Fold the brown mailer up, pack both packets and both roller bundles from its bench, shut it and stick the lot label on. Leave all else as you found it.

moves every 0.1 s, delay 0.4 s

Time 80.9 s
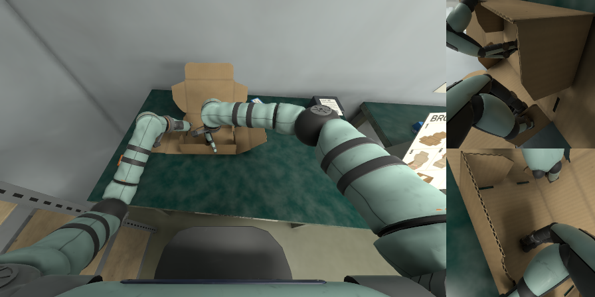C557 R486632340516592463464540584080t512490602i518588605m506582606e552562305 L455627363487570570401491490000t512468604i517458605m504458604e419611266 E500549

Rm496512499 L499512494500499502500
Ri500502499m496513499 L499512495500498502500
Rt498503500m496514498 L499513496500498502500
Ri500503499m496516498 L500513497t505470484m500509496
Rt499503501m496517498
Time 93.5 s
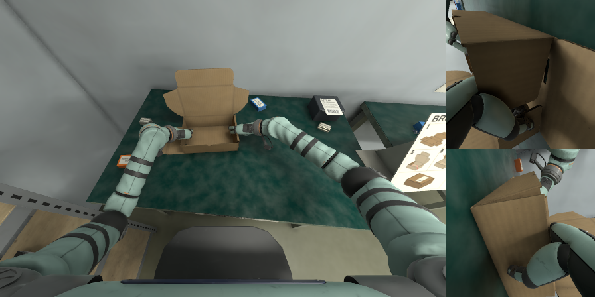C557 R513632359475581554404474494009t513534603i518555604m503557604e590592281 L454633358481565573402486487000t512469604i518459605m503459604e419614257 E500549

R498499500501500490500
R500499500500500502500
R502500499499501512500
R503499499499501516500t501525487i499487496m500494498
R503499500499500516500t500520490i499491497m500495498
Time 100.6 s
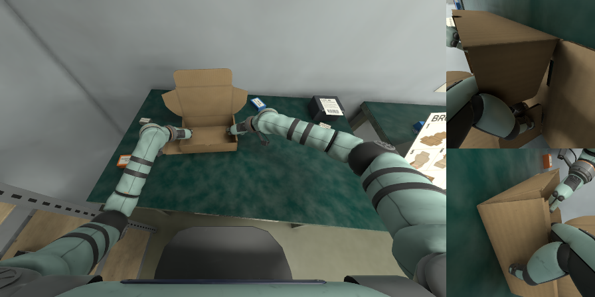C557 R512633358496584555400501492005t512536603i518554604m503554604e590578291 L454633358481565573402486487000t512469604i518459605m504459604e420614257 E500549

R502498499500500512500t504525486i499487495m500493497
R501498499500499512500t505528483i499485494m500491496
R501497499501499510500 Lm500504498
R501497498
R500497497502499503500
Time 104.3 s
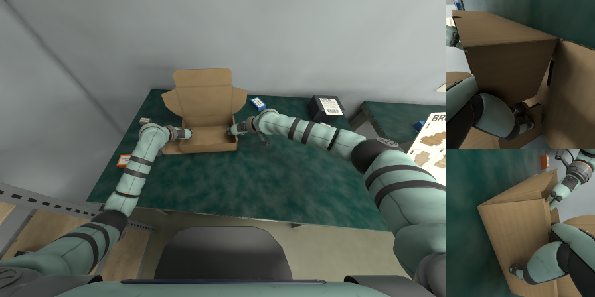C557 R512633358496584554400500492003t511537603i517553604m503553604e590575292 L454633358481565573402486487000t512469604i518459605m504459604e419614258 E500549

R502498499501500512500t505529483i500485494m500492497
R501498498501500511500 Li497520489m500506497
R501497498501499510500
R500497498501499507500
Lm501503499
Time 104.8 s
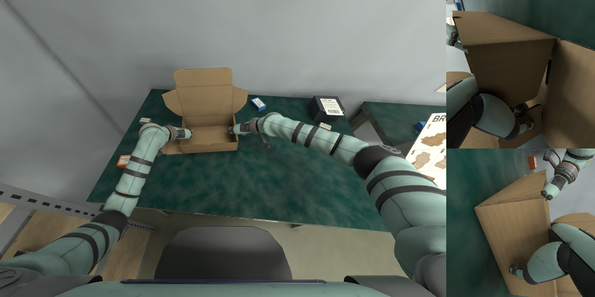C557 R513632358483583554402484494004t511537603i517552604m504554605e593580288 L454633358481565573402486487000t512469604i518459605m504459604e419614257 E500549

hold
hold
R498501497502498495500t506524487i499490496m500493497 Li497521488m500506497
R497505497502498490500t505521489i499493497m500494497e497484512
R497508497501498493500t504518491i500494497m500495497
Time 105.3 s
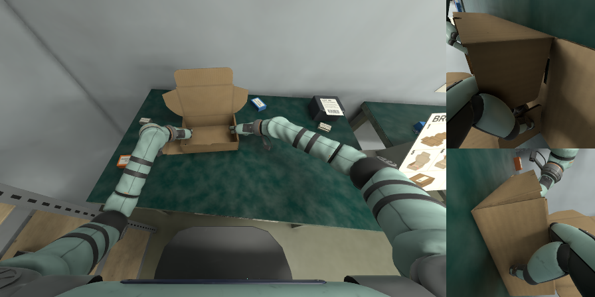C557 R513632359474580554404472495004t510536604i518551604m503554605e593585284 L454633358481566573402486487000t512469604i518459605m503459604e419614257 E500549

R497510497t504516493i500494498 Lm501503499
R498512497502499499500t504514494m501495498
R498513497t505513495m501496499
R498513497t505512495i500495499 Lm501505497
hold
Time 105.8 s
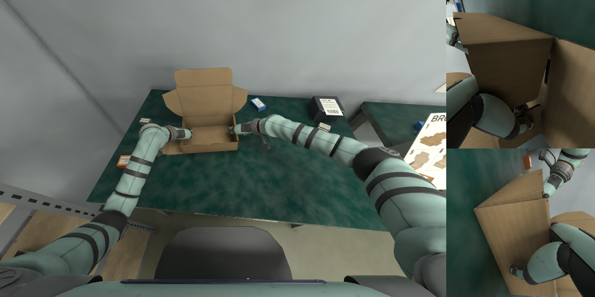C557 R513633359481582554402481494004t510537603i517553604m503555605e592580289 L454633358481565573402486487000t512469604i518459605m502459604e419614258 E500549

hold
Rt505512496 Lm500506496
L499500500500500500500
hold
Lt503471485m501504498
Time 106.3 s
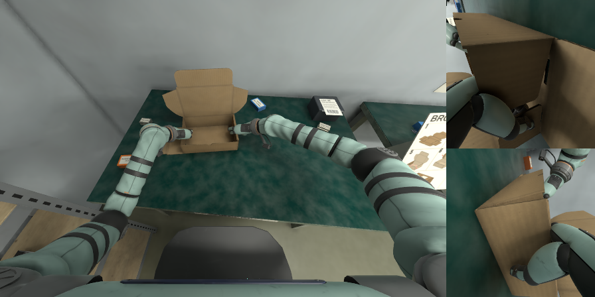C557 R513634359481583553402481494005t509536603i517552604m504554605e592580289 L454633359481565573402486487000t512469604i518459605m504459604e419614258 E500549

hold
Rt506513494i500495498 L500500501t503475488i497518491m501503499
R499510498t507522489i500489496m500493497 Lt501489496i499508496m500501499
R499507499t508528484i499484493m500491496 Lt500501500i499500500m499500500
R499505499t508528484m500490496 Lt500501500i500499500m499499500
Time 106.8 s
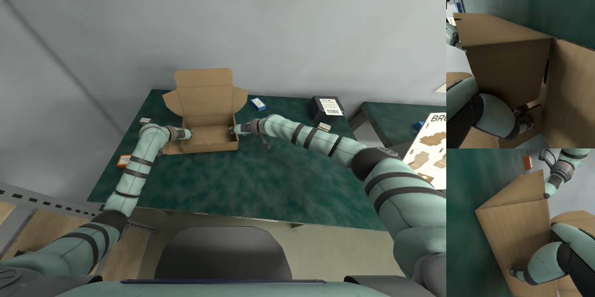C557 R513634359481583553402481494005t509536603i517552604m504554605e592580289 L454633359481565573402486487000t512469604i518459605m503459604e419614258 E500549

R499503499t508528484 L499499500t500501500i500498500m499498500
R498501499 L500492496t500501500i500498500m500497500
R498499499 L502484490499500500500t500504500i500495500m500495500
R499498499m500490495 L502478487t500510500i500487500m500488501
L500476487499498499500t500514500i500485500m500487501
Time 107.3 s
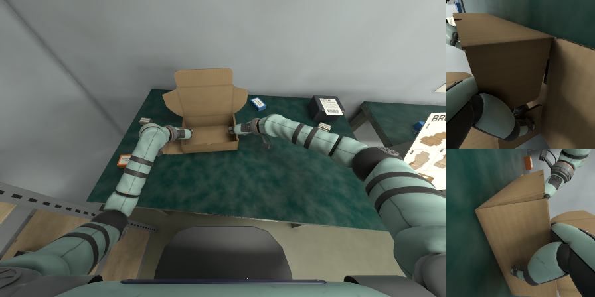C557 R513633359481583553402482494003t509537603i516552604m504554605e592580289 L454633358481565573402486487001t512471604i518457606m503458604e419614258 E500549

L496477486497495498500t500517500i500481500m500484501
R500500498t507524487i501485494m500490496 L492478484494493496500t500512500i500485500m500485501
R502500492t507527485i501483493m500489496 L488479483492491495500t500506500e499500499
R505500484501499500500 L484480482491488494500m501494500
R506500479501498500500t507527484m501489495 L483480481491487493500
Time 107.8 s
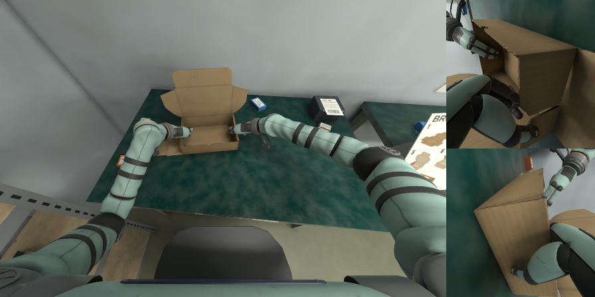C557 R513633359481582554402482493003t509538603i516553604m503555605e592579288 L454622352479568570402487484030t512484604i518441606m503443605e417614256 E500549

R506500479501497500500 L483480481490487493500
R504502485 L481485485490487492500m500499500
R502504494 L479492490491487491500
R500504498 L477504496491488490500
R500504498 L474514501492489489500e499502494
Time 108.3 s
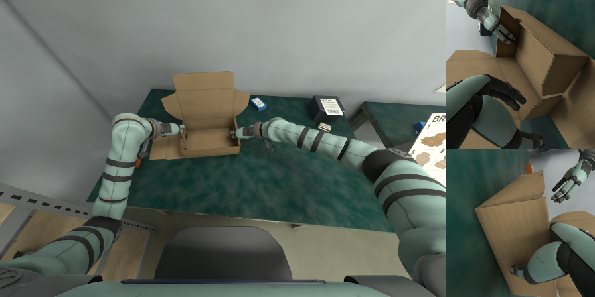C557 R515633351480582554402482491003t510538603i518553604m504555605e598579285 L446612341475581553407495464046t512490604i518431606m504432605e415614255 E500549

L473520506493489488500
L473523508493489487500
L473524508494489487500
L473524507494490488500
L482516505496493492500
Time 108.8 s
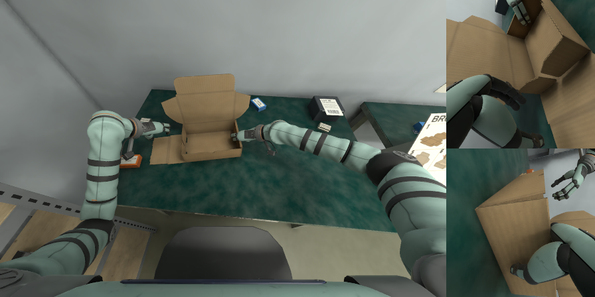C557 R516633350479582553402482491003t510538603i519552604m504555605e599579285 L433616340483592534417506445047t512490604i518431606m504431605e412614253 E500549

hold
hold
hold
hold
hold
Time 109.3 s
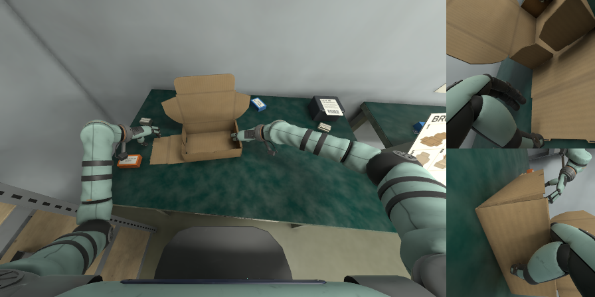C557 R516633350480582553402482491003t510538603i519552604m504555605e599579284 L423627343496597524428514432047t512490604i518431606m504431605e411614251 E500549

L500498499
L501497498
L501497498
hold
hold
hold
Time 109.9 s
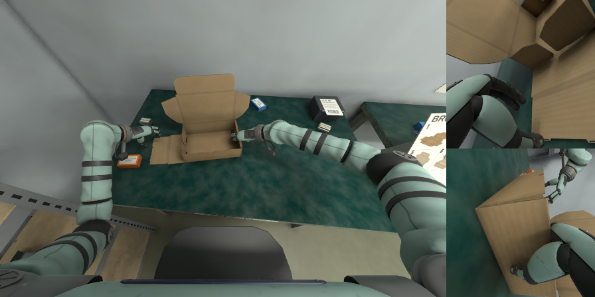C557 R516633350479582553402482491003t510538603i519552604m504555605e599579285 L423626343496597525428514432047t512490604i518431606m504431605e411614251 E500549

Lt501503501i499496501m500506498
Lt500510501i497489501m500521487
Lt501516500i496483499m501530471
Lt500516498i496485497m502525466
Lt500511498m501512474
hold
Lm500502494
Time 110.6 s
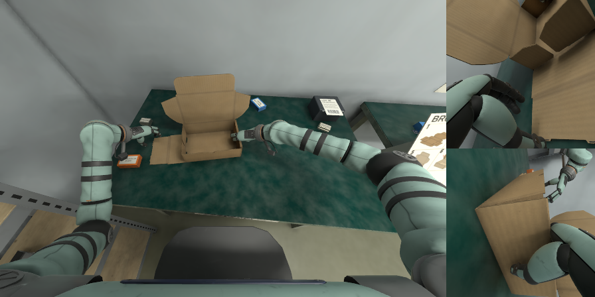C557 R516633350480582553402482491003t510538603i519552604m504555605e599579285 L423626342496597525428514432050t512496605i516423607m503445598e411614251 E500549

Lm500500495
L500499499t500497501i499504500
L499502499t500492501i499509494
L498505499t500489497i500510491e504502500
L497506499t500488491i500508488e505502499
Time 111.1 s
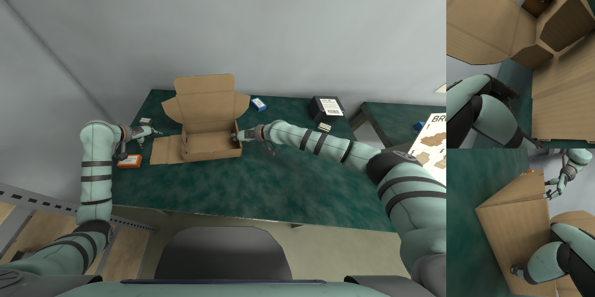C557 R516633350480582553402482491003t510538603i519552604m504555605e599579285 L423626342496597525428514432058t512510603i513415605m505464566e411614251 E500549

L497505499t500489487i500505490
L497505499t500492490i500503494
L497506499t500496494i500503497
L497506499t500498500i501502499
L498505499t500501500i500500499
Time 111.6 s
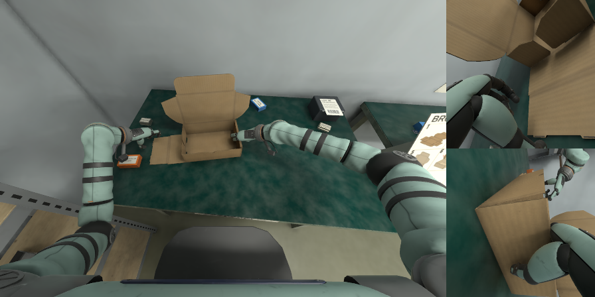C557 R516633350480582553402482491003t510538603i519552604m504555605e599579285 L422629342496597525428514432038t513497599i513428596m505464563e412615251 E500549

L498505499t500498500i500501500
L498507499t500499498i500500499
L500514499
L502517500
L503513500i500499500
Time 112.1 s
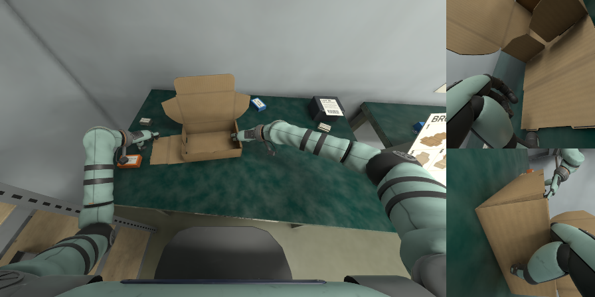C557 R516633350480582553402482491003t510538603i519552604m504555605e599579285 L420633342496597525428514432031t513491592i513432591m505464563e413615249 E500549

L504507500
L506502500
L508501500
L509500501
L508500501
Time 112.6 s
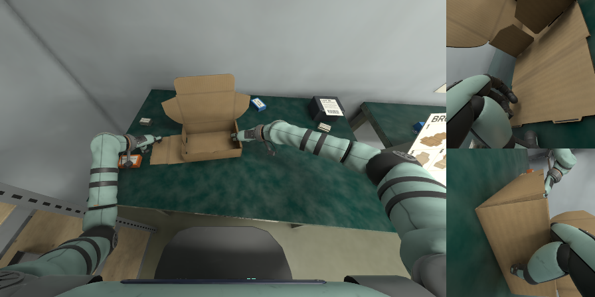C557 R516633350480582553402482491003t510538603i519552604m504555605e599579285 L420640342496597525428514432030t513490591i513431591m505464563e414616248 E500549

L505500500t502500500
L504499500
L503495500t504499500e504501502
L503490500
L503486500
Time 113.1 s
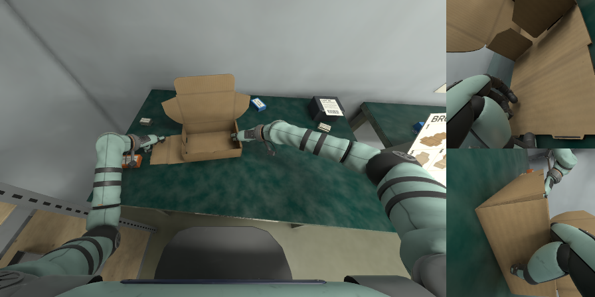C557 R516633351480582553402482491003t510538603i519552604m504555605e599579285 L423640343495597525428513432031t511491591i513431591m505464563e416617248 E500549

L504483500t504498499
L505481500t504498499
L507478500
L509474500t504498499
L511472501e500496511
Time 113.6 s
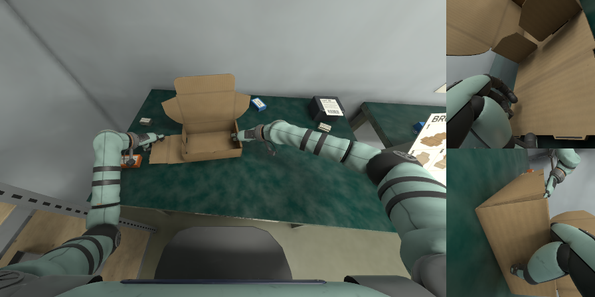C557 R516633350480582553402482491003t510538603i519552604m504555605e599579285 L424635342495597525427514433032t512491591i513431591m505464563e416616249 E500549

L514471502t504498498
L517471502
L520473501
L522475502
L524476502t501500499
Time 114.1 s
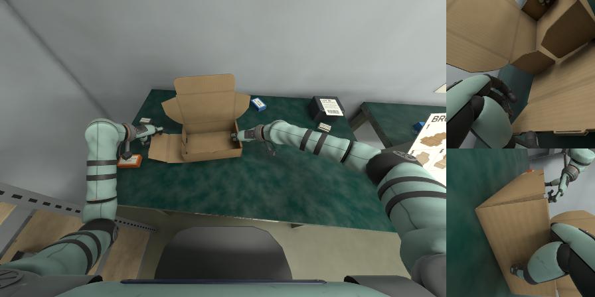C557 R516633350480582553402482491003t510538603i519552604m504555605e599579285 L427624343495597525427514433030t513490591i513431591m505464563e414615252 E500549

Rt508527485i498482492 L525480502e510497515
L527489503t500501500e515500512
L527496503t499502500e515501508
L526498503e514500506
L523497502t499502500e513500506
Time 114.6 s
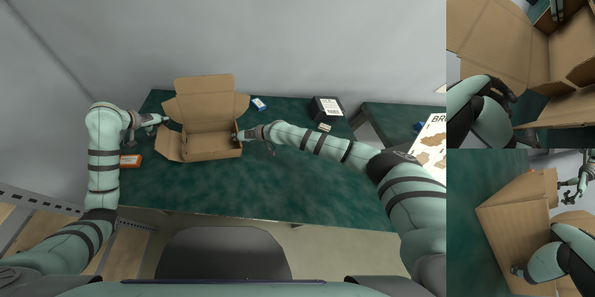C557 R516633350480582553402482491003t510538603i518552604m504555605e599579285 L438610344495597525428514432028t515488590i513431591m505464563e414612259 E500549

L518497501
L513498501t499501500
L509498501
L507498500
L504498500
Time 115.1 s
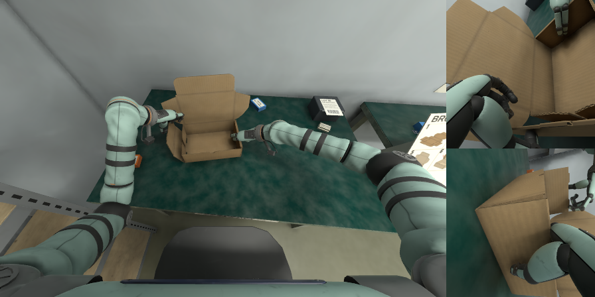C557 R516633350479582553402482490003t510538603i516553604m504555605e599579285 L451609346495597525428514432030t513490591i513431591m505464563e421611264 E500549

L497500499
L481505497
L467511496
L461514495e484503485
L460514494e485503484
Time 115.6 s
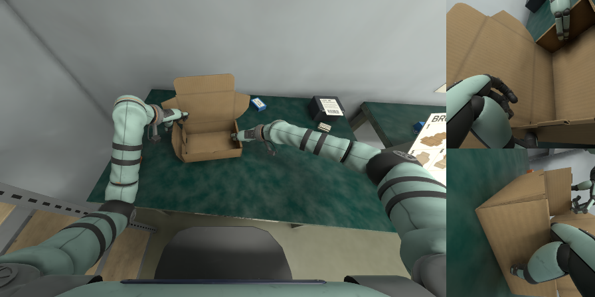C557 R516633350479582553402482490003t510538603i516553604m504555605e599579285 L455608346496597525428514432031t512491591i513431591m505464563e424611265 E500549

L460513493500499500500t501499499e485502484
L461509492501497499500t500499500e486502484
L465500488502493497500e488503482
L470491485503489495500e491503481
L474484483504487494500e494504481
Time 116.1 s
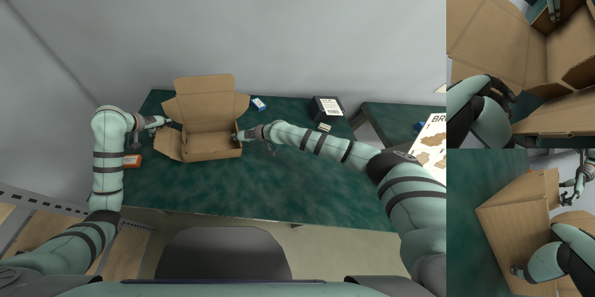C557 R516633350479582553402482490003t510538603i516553604m504555605e599579285 L436615344496597525428514432031t513491591i513431591m505464563e416613258 E500549

Rt507527484i501483493 L475481482504486493500e495504482
L476481482504486493500e496503482
L479483484504488494500e497502485
L488490491502493497500
hold
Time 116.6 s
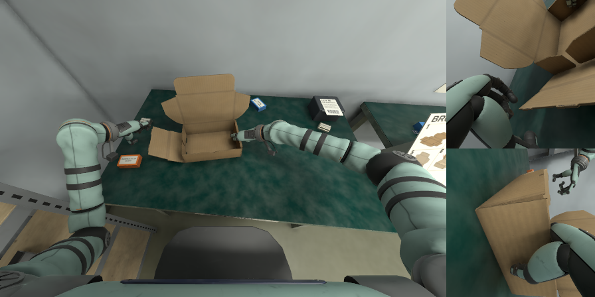C557 R516633350479582553402482490003t510538603i517553604m504555605e599579285 L417611336500595530445525421030t513490591i513431591m505464563e410615246 E500549

hold
hold
Li500500501
Lt501502504i500497506m500500505
Lt502508511i501490512m499495522
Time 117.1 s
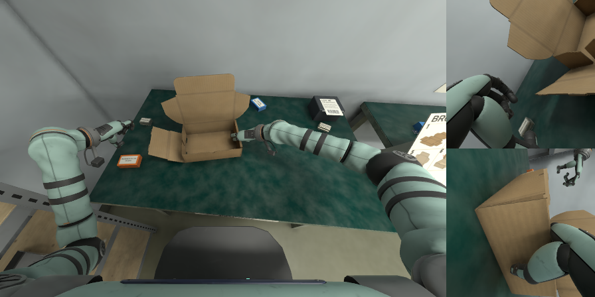C557 R516633350479582553402482490003t510538603i518552604m504555605e599579285 L412607332502594534456531416030t513490591i513431591m505464563e409616241 E500549

Lt500515513i502484512m499474538
Lt499518508i504487507m498454536
Lt501512502i504491501m498457521
Lt500507499i503496500m501472506
Lm501485500
hold
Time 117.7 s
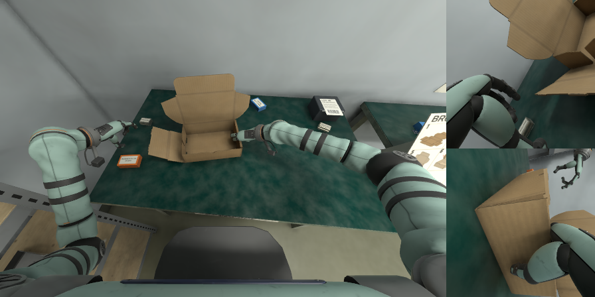C557 R516633350480582553402482491003t510538603i518552604m504555605e599579285 L412607332502594534456531416054t514501603i514416604m503452593e409616241 E500549

Lt499501500
hold
hold
hold
L503513499t500498501i500505501m500502500
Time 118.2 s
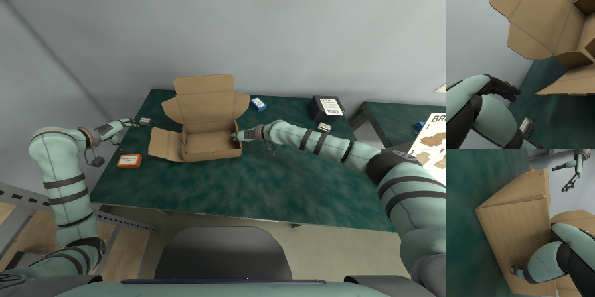C557 R516633350480582553402482491003t510538603i518552604m504555605e599579285 L412607332502594534456531416081t513511603i518411604m503411606e409616241 E500549

L506529499t500492501i500511501m500507499
L508534498t500488501i500514501m500511500e524511487
L509533499t500488501i500512500m500512500e525510489
L512529500t500488500i500512500m500513500
L517521501t500488500i500512500m500512500e511504491
L522508502501502500500t500488500i500511500m500512500e500501494
L525496503502505499500t500489500i500505500m500511500
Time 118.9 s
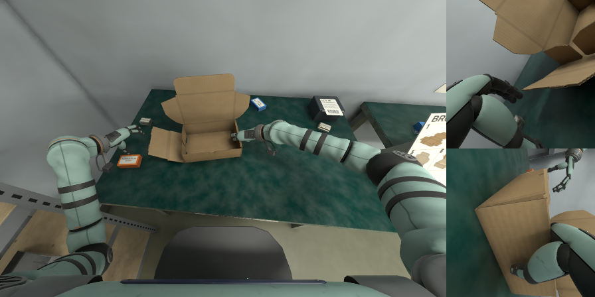C557 R516633350480582553402482490003t510538603i518552604m504555605e599579285 L414619332502594534456531416068t513502604i517423605m504419605e418620236 E500549

L527487503503508498500t500496500i500504500m500505500
L527483504503509498500t500497500m500504500
L525484504503510497500t500501500i500501500m500501500
L524485504503512497500t501492499i500506499m500504499
L521487504504515496500t501481496i500512497m500507498e495496513
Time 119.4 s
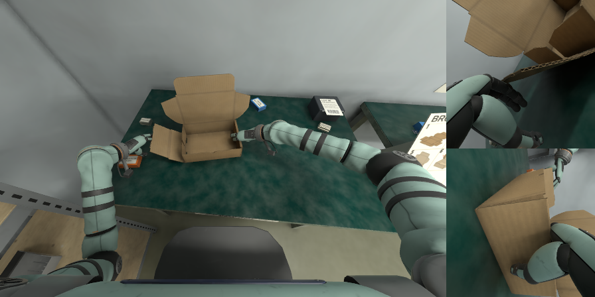C557 R516633351480582553402482491003t510538603i518552604m504555605e599579285 L424626333503594535453532418038t513487605i517437605m504436605e420621234 E500549

L519491504504517495500t502477494i500514496m500508498e494496513
L517492505505518495500t499504501i501494501m500498501e492495515
L516493505505518495500i501487503e493494516
L515494505504517494500i501485503m500494501e495494517
L515496505503517494500i500490501e497494518
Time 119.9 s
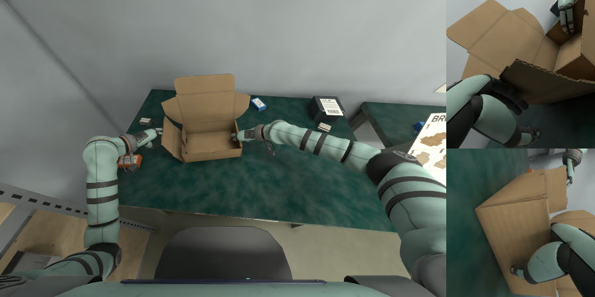C557 R516633350479582553402482490003t510538603i518553604m504555605e599579285 L438618335518590539437541434016t513474603i517447604m504443604e418619241 E500549

L515497505503517493500m500499500
L514498505503517493500
L514502505503517494500i500498500
L514505505502516496500i501499500
L513507504501513500500i501498500
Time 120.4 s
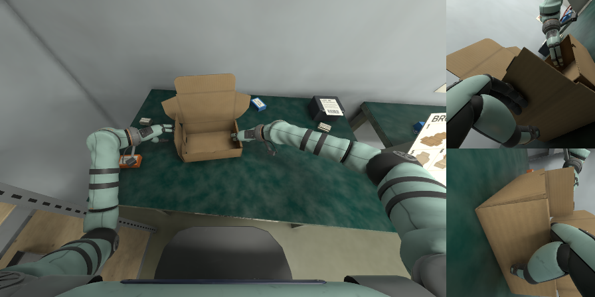C557 R516633350479582553402482490003t510538603i518553604m504555605e599579285 L447615338538585536425551459030t512481605i518438606m504440605e415617248 E500549

L512509503500510504500i501497501
L510508501500506510500
L508506500500502516500
L506506500501499519500
L505506500502498519500i501499500
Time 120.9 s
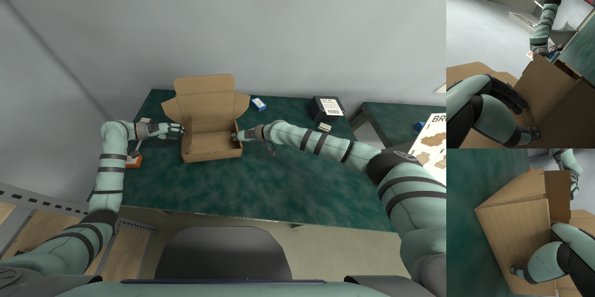C557 R516633350479582553402482490003t510538603i518552604m504555605e599579284 L454617341555579526421560484030t512482605i517439605m504439605e415612258 E500549

L505505499503498519500i500501500e503500502
L505505499504498518500
L504506499506498517500i500502500
L503508500508498515500i500503500
L501511500510498510500
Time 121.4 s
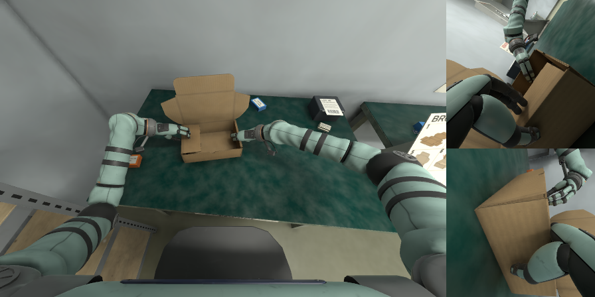C557 R516633350479582553402482490003t510538603i518553604m504555605e599579285 L457621341533591525407536488032t512482605i518436606m504439605e413610262 E500549

L498513501513498505500i500504499
Rt508526484i498482492m500488494 L496515502513498503500
L495515502511498503500
L495514502510499504500i500503500
L496512502508499503500
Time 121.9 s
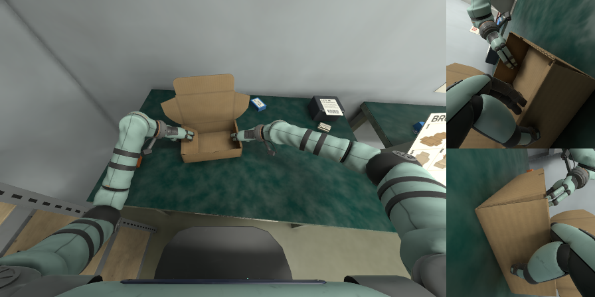C557 R516633350479582553402482490003t510538603i518553604m504555605e599579285 L458626342505592540401510487031t512482605i518437606m504439605e416614257 E500549

L494507501505499501500
L491502500502500499500i500505499e501501496
L489501499500500498500m500502500
L489500499500499497500i499509499m500504500
L489500500500499497500i499511499m500506499
